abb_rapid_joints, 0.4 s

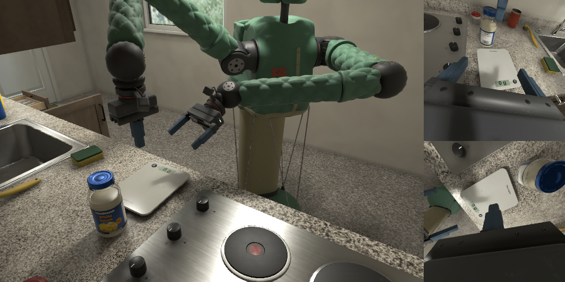R joints -20 135 -4 94 -45 64 146, 708 -661 194, 0 1 -100, 55 -83 0, 0. L joints 93 -9 -93 94 -147 47 -109, 626 -540 151, 46 -78 -42, -86 -50 0, 110. Torso joints 667. Camera 1392 -593 556, -86 16 -48, 19 98 -2
T_ROB_R: MoveAbsJ [-19.5,135.2,-4.1,93.7,-44.7,64.3,146.0], vmax, fine, tool0;
T_ROB_R: g_MoveTo 0.0;
T_ROB_L: MoveAbsJ [93.0,-8.8,-93.2,94.5,-147.0,46.5,-109.2], vmax, fine, tool0;
T_ROB_L: g_MoveTo 110.0;
Set_torso [667.2];

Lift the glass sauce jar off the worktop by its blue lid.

T_ROB_R: MoveAbsJ [-23.0,134.7,-2.4,88.6,-43.8,65.7,143.4], vmax, fine, tool0;
T_ROB_R: g_MoveTo 42.0;
T_ROB_L: MoveAbsJ [93.1,-8.7,-93.2,94.5,-146.8,46.5,-109.2], vmax, fine, tool0;
